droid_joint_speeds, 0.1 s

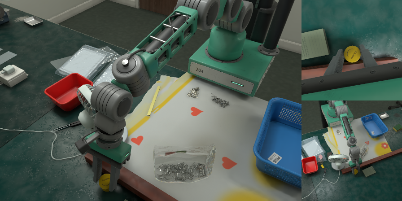R joints 5 57 9 44 -2 54 -8, 780 -53 45, 28 0 -96, 9 -100 3, 42. Torso joints 440. Camera 995 249 681, -60 -41 -69, -56 83 -1

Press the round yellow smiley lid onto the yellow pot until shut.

[0.02, -0.06, 0.03, 0.06, -0.04, -0.05, 0.04, 0.63, 0.000]
